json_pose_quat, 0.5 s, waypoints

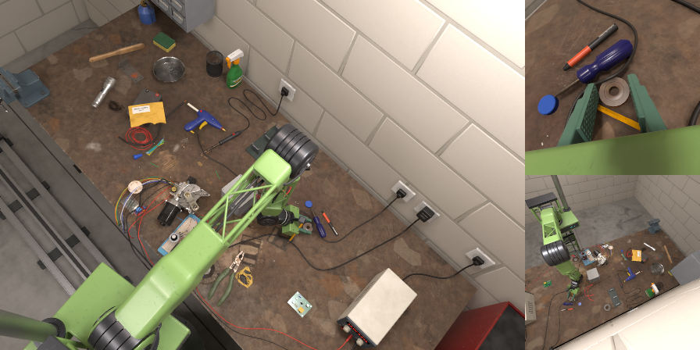R 794 -248 16, 43 -68 -59, -85 -53 0, 42. Base. Camera 134 -255 1675, 40 16 -90, 57 -82 10
{"arm": {"position": [0.794, -0.248, 0.016], "rotation": [0.219, 0.781, -0.432, 0.395], "gripper": 0.042}, "base": [0.000, 0.000, 0.000]}

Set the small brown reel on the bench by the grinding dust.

{"arm": {"position": [0.790, -0.239, 0.107], "rotation": [0.218, 0.781, -0.432, 0.394], "gripper": 0.036}}
